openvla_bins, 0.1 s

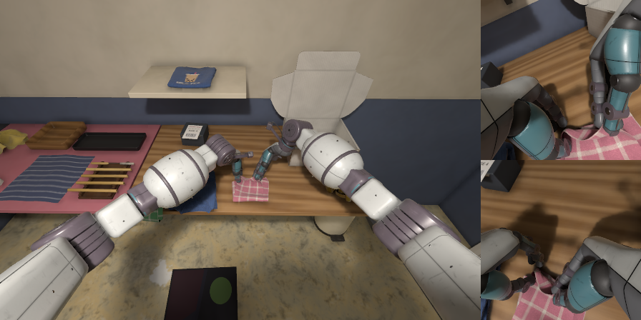R 72 64 911, -52 85 5, -3 -8 100, 0, tips 21 49 154, 30 62 155, 5 61 155. L -9 68 945, 17 78 59, 0 60 -80, 22, tips 22 -36 153, 30 -78 155, 6 -80 154. Base. Head 0 43. Camera 1503, 0 -73 -68

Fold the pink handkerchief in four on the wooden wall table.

128 128 128 128 128 128 0 128 128 128 128 128 128 128 128 128 128 128 128 128 128 128 30 128 127 128 128 130 128 128 129 128 128 128 128 128 128
